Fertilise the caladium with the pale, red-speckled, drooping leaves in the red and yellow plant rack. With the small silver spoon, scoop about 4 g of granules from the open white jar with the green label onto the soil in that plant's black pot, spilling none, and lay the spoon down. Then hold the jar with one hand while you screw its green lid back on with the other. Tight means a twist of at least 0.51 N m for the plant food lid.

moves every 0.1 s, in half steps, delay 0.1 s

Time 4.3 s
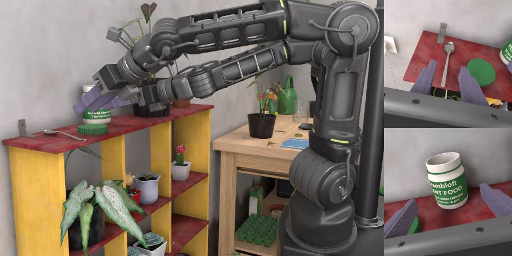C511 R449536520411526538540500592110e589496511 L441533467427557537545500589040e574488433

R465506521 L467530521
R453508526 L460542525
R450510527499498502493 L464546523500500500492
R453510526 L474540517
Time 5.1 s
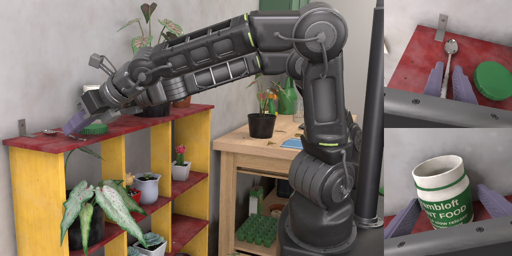C511 R430540529412526539540500592100e573505513 L430547473427557537545500589018e561490428

R495500504
hold
hold
hold
hold
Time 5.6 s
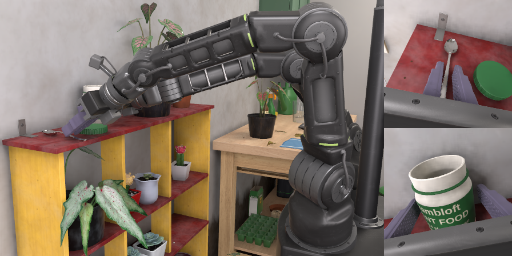C511 R429541529412526539540500592100e572506513 L430547473427557537545500589018e561490428

hold
L503502502
L502506501
L503506499
L504506500500498500500
L503506502
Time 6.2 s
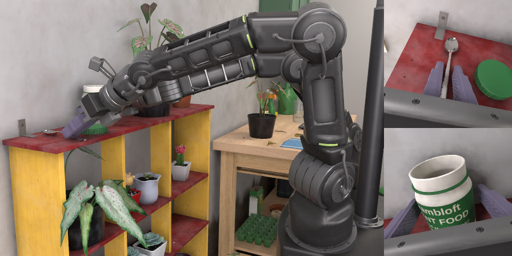C511 R429541529412526539540500592100e572506513 L430549473427557536545500589018e560490428

L503506502
L502498501
hold
hold
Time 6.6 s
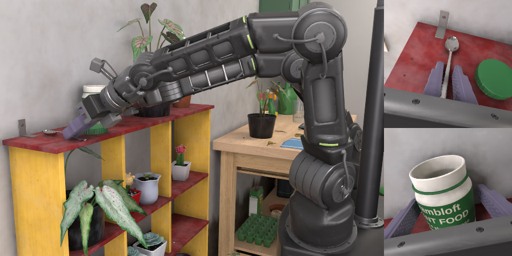C511 R429541529412526539540500592100e572506513 L430549473426557536544500590018e560490428

L504498500
hold
hold
R504498500500500500492 L503498502500500500492
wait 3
R502498501500500500492
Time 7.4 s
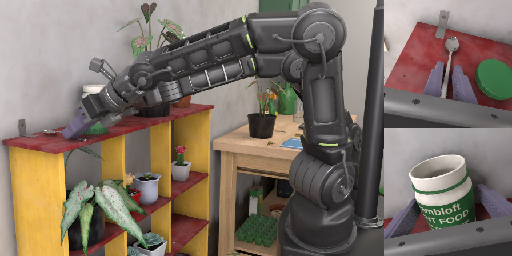C511 R429541529412526539540500592092e572506513 L430549473426557536544500590013e560490428

R502498501500500500492 L503498499500500500496
R503498502500500500492
R503498502500500500492 L504498500500500500497
R503498502499500502492
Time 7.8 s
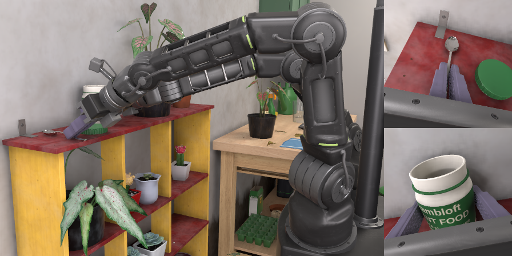C511 R429541529412526539540500592079e572506513 L430549473427557536544500590007e560490428

hold
R502498501500500500492
L502498501
hold
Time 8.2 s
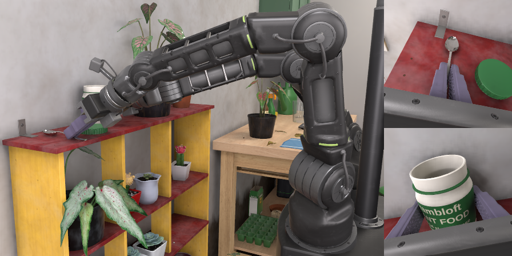C511 R429541529412526539540500592079e572506513 L430549473427557536544500590007e560490428

R504498500
hold
hold
R507492500 L504492500
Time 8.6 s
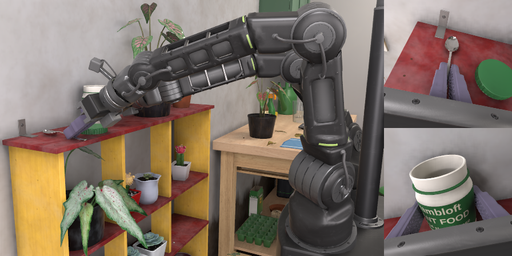C511 R429541529412526539540500592079e572506513 L430549473427558536544500590007e560490428

R511484497 L507484500
R529476489500498500500 L513470498
R550476480502496501500 L519462495500502500500
R571480472502494501500 L530462492498508499500
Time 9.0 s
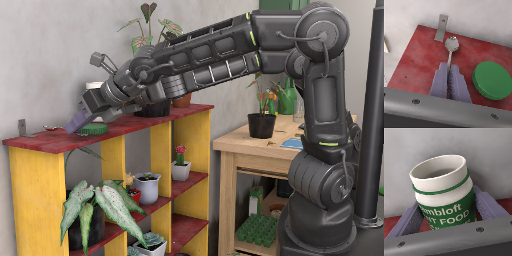C511 R435538527411526537538500592079e578502513 L432544472427558537545500589007e564489430

R585488464503492499500 L541468489497516498500
R593494459503490499500 L554476487495522497500
R595498460503490499500 L563484487496528495500
R596498461504490498500 L566488489496532495500
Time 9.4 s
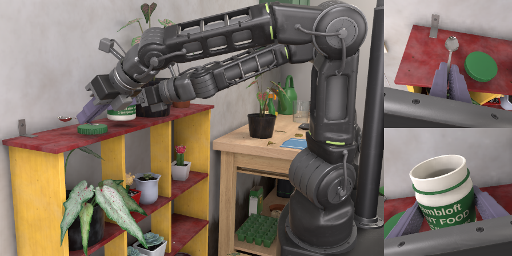C511 R454536518408526530531498595079e596493514 L443539469435561546558501581007e571488430

R595500460504490498500 L564488488494532494500
R586512466507488500500 L564488488494532494500
R574528476513486498500 L566490489494532494500
R555548488518484497500 L565492491494530494500
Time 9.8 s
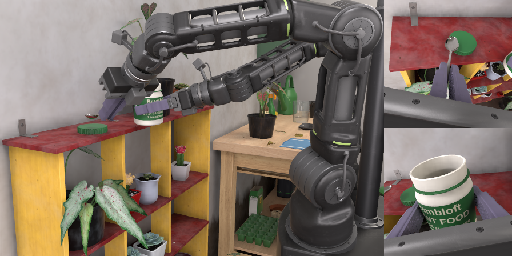C511 R473540510406525523521491597079e609488522 L457536467450565557576502565007e575489429

R540566498523482497500 L564496493492530493500
R533578503527480497500 L565504496488530493500e506498506
R532580505527478497500 L566512497486528492500
R529576505527480497500e483504490 L568518498486526492500
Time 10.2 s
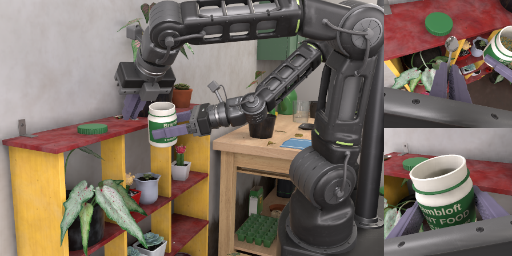C511 R480556510404524513506472596079e609488524 L471537466466571561589502546007e578488429

R524570502529482498500e478508478 L571522501483524493500
R516560500531482499500e471510474 L571522501482524492500
R509550501531484502500e467512469 L569522505482526492500
R504544500531484502500e466516467 L564526509481524494500
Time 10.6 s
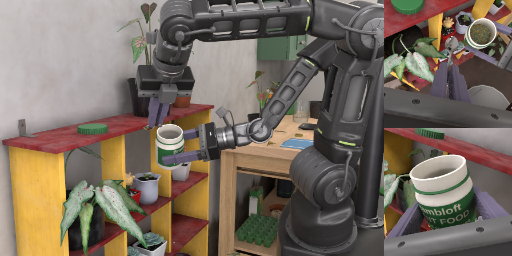C511 R484570510403522505494451587079e603490518 L486542466482580557596502528007e583488431

R503538499529486503500 L558526515482520495500
R502528501521490503500 L542526527482516495500
R502518501515494502500 L525528537482510495500
R502508501 L509524537486506497500
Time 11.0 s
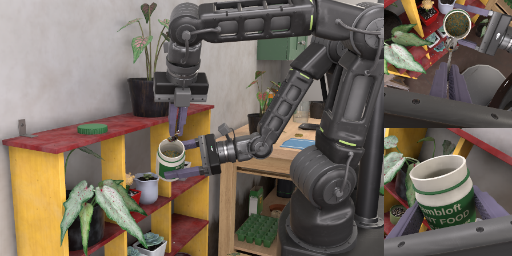C511 R484577510402520501488437576079e597493512 L495548471491588547599501517007e585489431

L502514529492502498500
R502498501500500500500 L500506516497500498500
hold
hold
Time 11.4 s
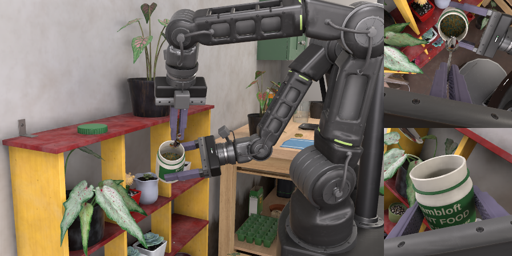C511 R484578510402520501487436576079e597493512 L495550475493590543599500515007e583488431

hold
hold
hold
L500510516499500502500
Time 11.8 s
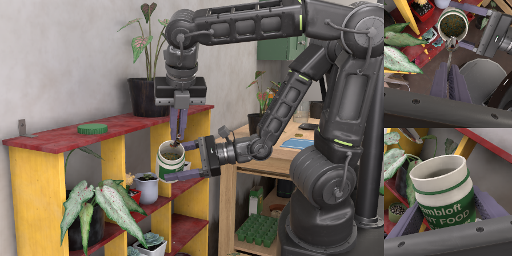C511 R484578510402520501487436576079e597493512 L495550475493590543599500516007e583488431

L497524533
L495536548497500501500
L492544558
L492540558498500499500
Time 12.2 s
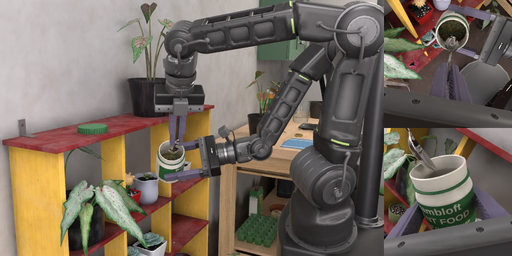C511 R484578510402520501487436576079e597493512 L493558485493591542599501515007e578488431

L495532553
L495526548
L496522544
L497516533
